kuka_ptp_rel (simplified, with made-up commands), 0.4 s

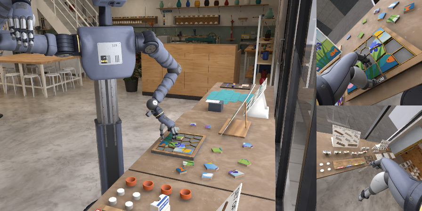R joints 109 69 -67 108 -94 98 -142, 479 -340 639, 0 0 -100, 100 0 0, 96, tips 15 -12 123, 21 106 124, 4 106 125, -13 107 122, -28 104 102. L joints -41 45 -36 118 145 73 -63, 157 309 34, 0 0 -100, -68 -73 0, 49, tips 15 -15 124, 24 -78 126, 7 -79 125, -10 -42 62, -22 -39 55. Torso joints 913. Camera 1532 -256 696, -90 33 -29, 35 94 -1

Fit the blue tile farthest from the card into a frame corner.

R: PTP_REL {A1 0.00, A2 -0.05, A3 -0.01, A4 -0.01, A5 -0.02, A6 0.01, A7 0.03}
L: PTP_REL {A1 -0.17, A2 0.87, A3 0.29, A4 0.80, A5 0.50, A6 -0.03, A7 -0.35}
L: GRIP(59.9)
L: SET_thumb({thumb_x -0.2, thumb_y 7.8, thumb_z 0.0})
L: SET_index({index_x 0.0, index_y -7.8, index_z 0.0})
L: SET_middle({middle_x 0.1, middle_y -8.4, middle_z 0.1})
L: SET_ring({ring_x 0.1, ring_y 1.1, ring_z 1.3})
L: SET_little({little_x 0.2, little_y 0.2, little_z 3.3})
